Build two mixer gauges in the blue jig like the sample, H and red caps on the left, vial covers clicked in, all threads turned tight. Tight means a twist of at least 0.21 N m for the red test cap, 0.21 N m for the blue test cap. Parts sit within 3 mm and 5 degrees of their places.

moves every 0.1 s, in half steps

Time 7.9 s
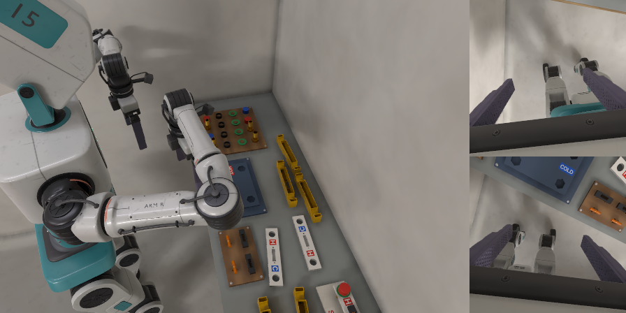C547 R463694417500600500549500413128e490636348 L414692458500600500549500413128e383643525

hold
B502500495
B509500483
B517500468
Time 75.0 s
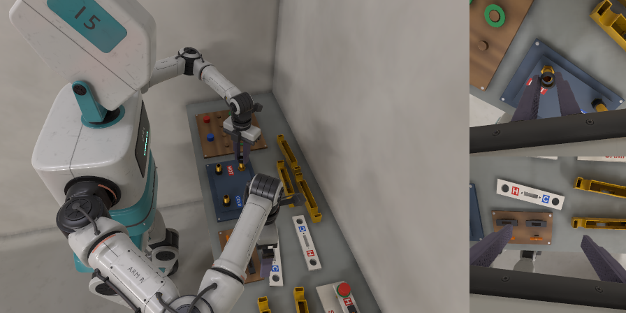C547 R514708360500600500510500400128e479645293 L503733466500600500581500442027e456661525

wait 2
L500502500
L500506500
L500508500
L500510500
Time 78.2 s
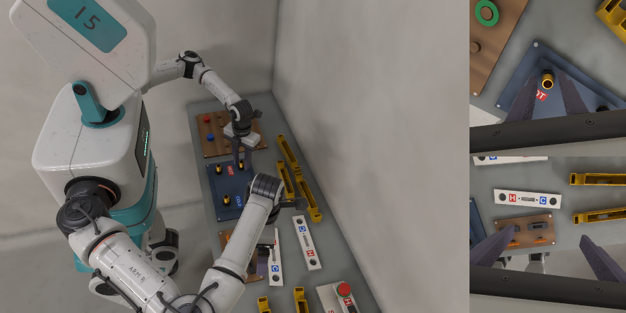C547 R515708360500600500486500401111e480645294 L503738467500600500581500442039e456664524

R516500511500598500460e512492514 L494432513e497486506
R522502516500610500460 L487432530e480466523
R525502518500614500468 L477442553
R531508523500614500500 L467460576
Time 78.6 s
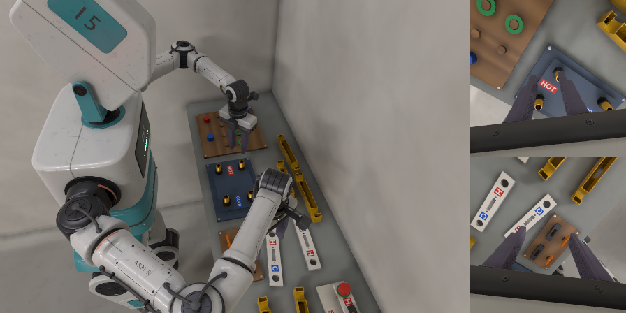C547 R520709364500600500417499445069e483644298 L499724475501600500581500442039e450657529

R538516527500612500500 L460480595
R544524530500614498500 L456492606
R547528534500614498500 L451498609
R549534535500614498500 L451500609
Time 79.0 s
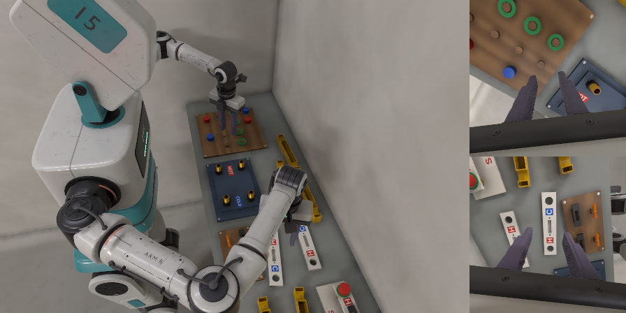C547 R530714371500600500404500529056e489646307 L489723499500600500581500442039e429653539

R551540537500614500500 L456502602
R553544537500612498500 L463502585
R553546535500612498500e521514554 L472500568
R549544533500614498500e519516556 L480500545
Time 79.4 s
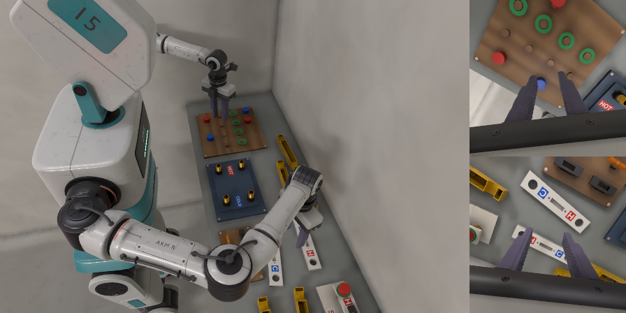C547 R541724379499600500461500592056e494651319 L481723517500600500581500442039e412649542

R545542532500614498500 L487500526
R540540529500612498500 L494500511
R536536524498612498500 L499500504
R531530521500614498500
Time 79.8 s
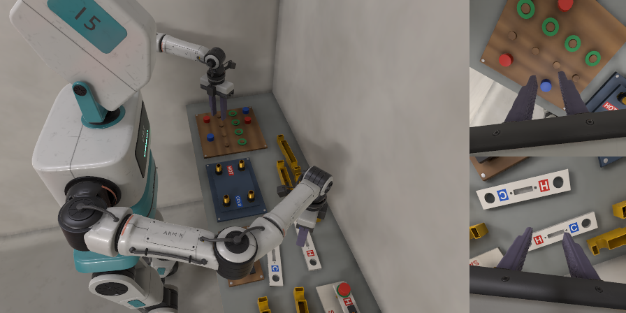C547 R550733385499600500545501589056e497656332 L480723519500600500581500442039e409648542

R525526518500614498500
R520520514500610498500
R516516511500600500500
R511512508500576500500
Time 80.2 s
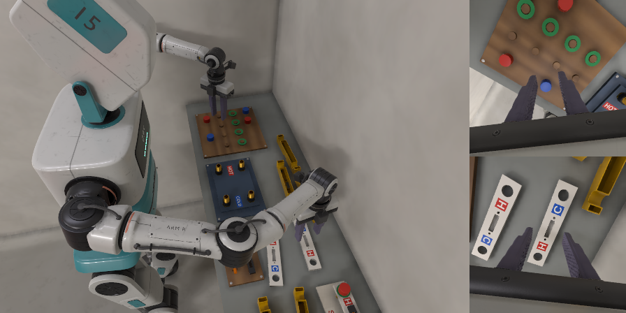C547 R554737388499600500595501530056e497659339 L480723519500600500581500442039e409648542

R505506505500548500500
R504502503500524500500
hold
hold
hold
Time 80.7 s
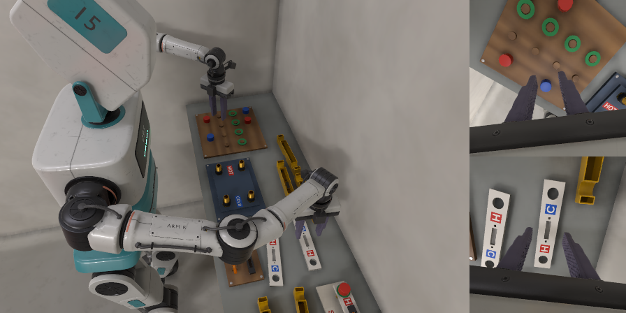C547 R555737389499600500599501514056e497659341 L480723519500600500581500442039e409648542

R498508498498498498500
R499520496
R500534498
R502544500
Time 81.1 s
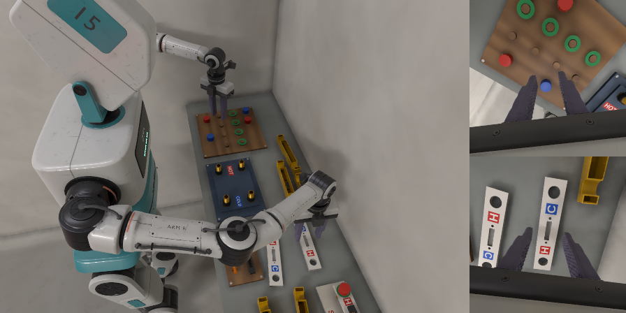C547 R555742388500600500599500515056e497661341 L480723519500600500581500442039e409648542

R500538500
R500524500
R500514500
R500508500
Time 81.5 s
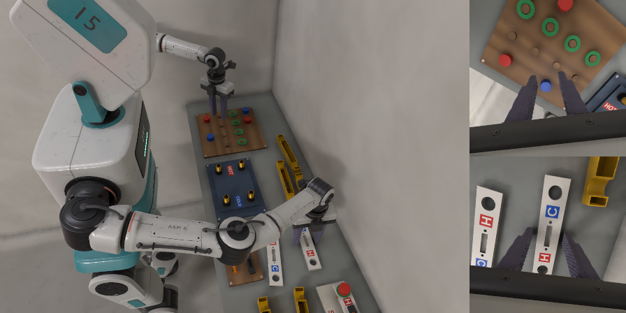C547 R555748388500600499599500515056e497664343 L480723519500600500581500442039e409648542

R500504500
R500502500
R500502500500500500460
R500500500500500500460
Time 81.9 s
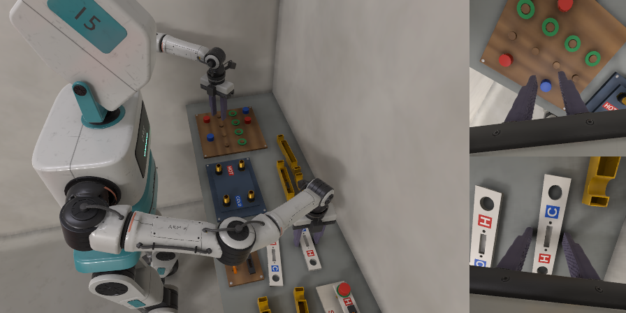C547 R555749388500600499599500515056e496665343 L480723519500600500581500442039e409648542

R500500500500500500460
R500500500500500500460
R500500500500500500490
R500500500500500500490
R500500500500500500490
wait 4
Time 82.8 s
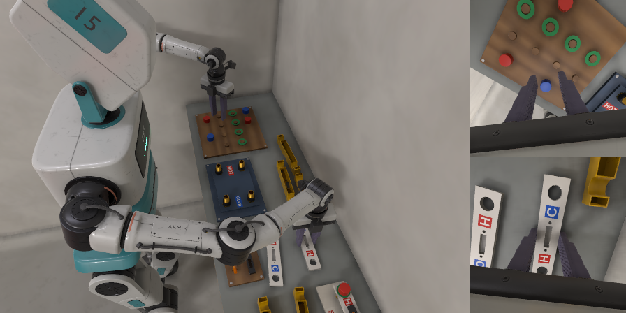C547 R555749388500600500599500515039e496665343 L480723519500600500581500442039e409648542

R500486500
R500468502500498500500
R495444507500484500500
R487426514500464500500
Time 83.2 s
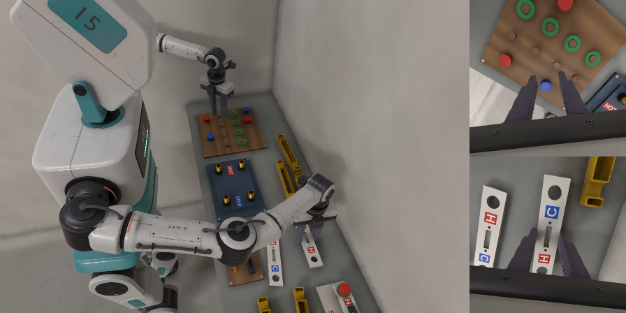C547 R554742389501600500598499521039e497661341 L480723519500600500581500442039e409648542

R479428527500434500500
R466442543500408502500
R451464561500396502500
R439484575500392502500
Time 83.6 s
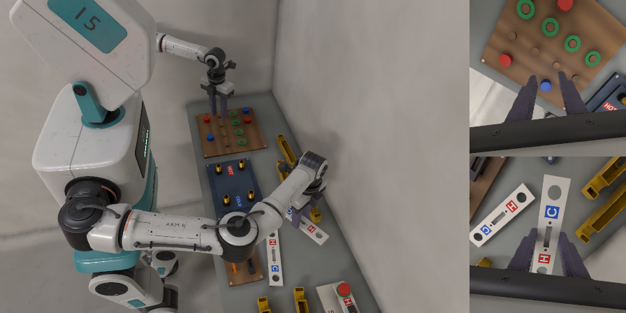C547 R547729398500600500566500575039e498655341 L480723519500600500581500442039e409648542

R433496582500390500500
R433498586500390500500
R431500588500390500500
R429500587500392502500
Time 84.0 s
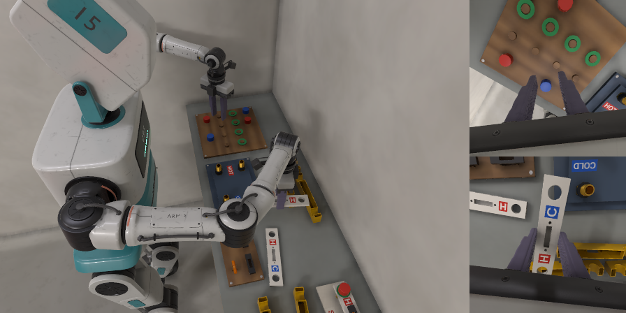C547 R531729417501600500487501599039e498655350 L480723519500600500581500442039e409648542

R431500586500392502500
R431500586500390500500
R436500580502390500500
R441502573502392500500
